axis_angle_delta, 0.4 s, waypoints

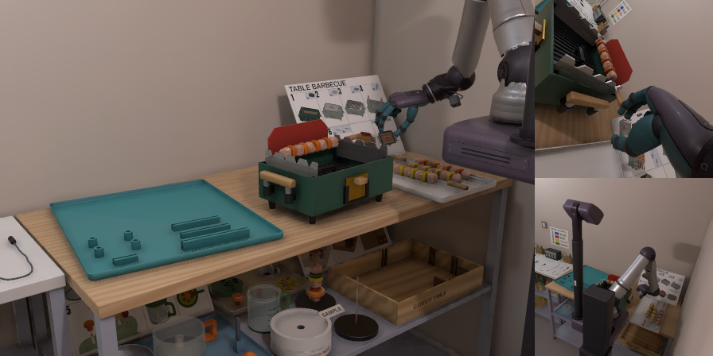R 502 -70 169, 42 16 -89, 45 82 36, 35, tips 15 22 124, 23 72 126, 6 72 125, -10 40 66, -21 39 60. Base. Camera -625 1162 520, 78 -56 -29, -58 -81 -1

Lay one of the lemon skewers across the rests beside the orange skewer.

position: -1.6 -12.4 -5.1; rotation: -0.36 -0.25 0.90 28.0; gripper: 3.5; thumb: 0.0 0.0 0.0; index: 0.0 0.0 0.0; middle: 0.0 0.0 0.0; ring: 0.0 0.0 0.0; little: 0.0 0.0 0.0
base: 0.0 0.0 0.0
